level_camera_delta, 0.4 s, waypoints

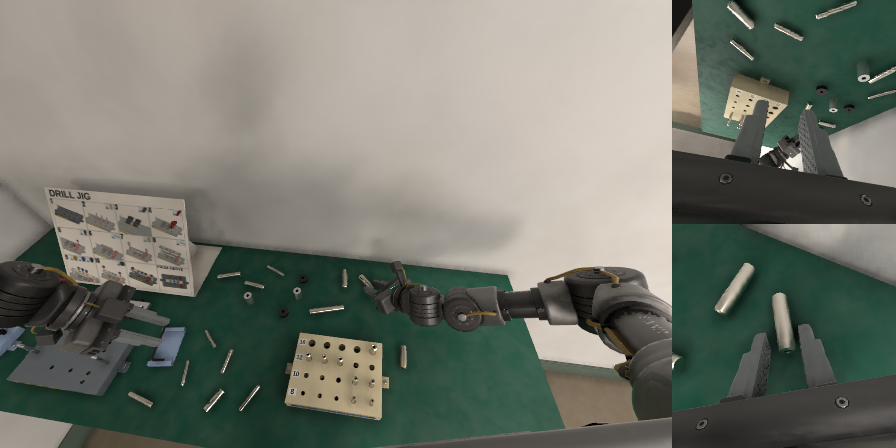R 112 705 397, -46 65 60, 80 0 60, 28. L -352 515 192, 57 82 4, -8 0 100, 30. Base. Camera 725, 0 73 68, 100 0 0

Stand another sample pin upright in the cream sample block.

R499502501500500500472 L500500500 B500500500
